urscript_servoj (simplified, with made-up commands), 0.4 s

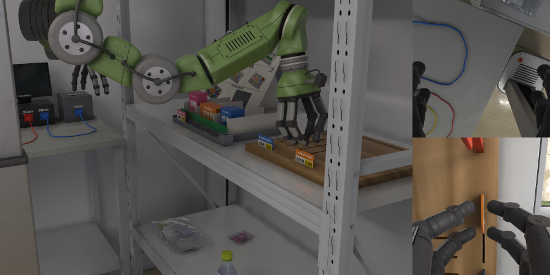R joints 15 -12 60 69 44 -141 -145, 487 -352 79, 7 -20 -98, -100 -2 -7, 14, tips 18 -15 146, 18 15 146, -18 14 146, -18 -15 146. L joints 65 -35 90 54 55 -141 99, 238 525 82, 0 0 -100, 32 -95 0, 126, tips 18 74 147, 18 -74 147, -18 -74 147, -18 74 147. Torso joints 825. Base. Camera -166 -1137 359, 45 85 -27, 89 -46 -1
right: servoj([0.2640, -0.2145, 1.0459, 1.2120, 0.7731, -2.4660, -2.5351])
right: rq_move(227)
right: set_thumb([0.018, -0.015, 0.146])
right: set_index([0.018, 0.015, 0.146])
right: set_middle([-0.018, 0.014, 0.146])
right: set_ring([-0.018, -0.015, 0.146])
left: servoj([1.1263, -0.6088, 1.5762, 0.9452, 0.9634, -2.4657, 1.7251])
left: rq_move(0)
left: set_thumb([0.018, 0.074, 0.147])
left: set_index([0.018, -0.074, 0.147])
left: set_middle([-0.018, -0.074, 0.147])
left: set_ring([-0.018, 0.074, 0.147])
set_torso([0.825])
set_base([0.000, 0.000, 0.0000])

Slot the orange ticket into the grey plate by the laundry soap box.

right: servoj([0.2567, -0.2070, 0.9999, 1.2248, 0.7279, -2.4188, -2.5629])
right: set_index([0.018, 0.014, 0.146])
right: set_ring([-0.018, -0.014, 0.146])
left: servoj([1.1256, -0.6080, 1.5758, 0.9446, 0.9630, -2.4657, 1.7256])
set_base([0.000, 0.000, 0.0001])
